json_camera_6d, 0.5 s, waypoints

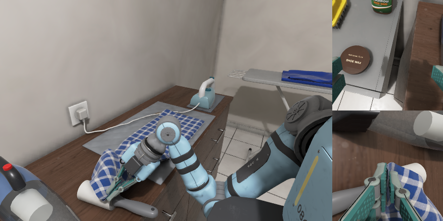R -142 218 505, -64 74 20, -71 -67 21, 3. L -327 234 196, -67 56 50, 31 -40 86, 120. Camera 512, 2 -90 -43
{"right": {"position": [-0.142, 0.218, 0.505], "rotation": [-0.288, 0.010, -0.957, -0.709, -0.674, 0.207], "gripper": 0.003}, "left": {"position": [-0.327, 0.234, 0.196], "rotation": [-0.679, -0.728, -0.095, 0.311, -0.402, 0.861], "gripper": 0.120}}

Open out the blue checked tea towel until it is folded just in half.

{"right": {"position": [-0.141, 0.234, 0.502], "rotation": [-0.261, 0.060, -0.963, -0.738, -0.656, 0.159], "gripper": 0.000}, "left": {"position": [-0.327, 0.234, 0.196], "rotation": [-0.678, -0.729, -0.095, 0.311, -0.402, 0.861], "gripper": 0.120}}
